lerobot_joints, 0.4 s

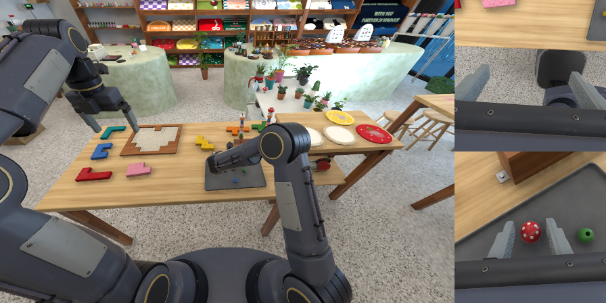R joints -29 57 2 95 -90 53 -57, 575 -27 39, 64 -30 -71, -43 -91 0, 42. L joints -7 12 -8 61 -19 105 -7, 433 342 377, 0 0 -100, 0 -100 0, 110. Torso joints 455. Camera 53 1 670, 69 -1 -73, -1 -100 0
{"right_j1.pos": -29.4, "right_j2.pos": 57.0, "right_j3.pos": 2.4, "right_j4.pos": 94.5, "right_j5.pos": -89.5, "right_j6.pos": 52.9, "right_j7.pos": -57.3, "right_grip.pos": 39, "left_j1.pos": -6.5, "left_j2.pos": 12.3, "left_j3.pos": -8.0, "left_j4.pos": 61.2, "left_j5.pos": -19.0, "left_j6.pos": 105.3, "left_j7.pos": -6.5, "left_grip.pos": 100, "t1.pos": 455.3}

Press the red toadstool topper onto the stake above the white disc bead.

{"right_j1.pos": -29.3, "right_j2.pos": 58.7, "right_j3.pos": 1.7, "right_j4.pos": 94.4, "right_j5.pos": -90.9, "right_j6.pos": 52.2, "right_j7.pos": -55.3, "right_grip.pos": 20, "left_j1.pos": -6.5, "left_j2.pos": 12.3, "left_j3.pos": -8.0, "left_j4.pos": 61.2, "left_j5.pos": -19.0, "left_j6.pos": 105.3, "left_j7.pos": -6.6, "left_grip.pos": 100, "t1.pos": 455.3}
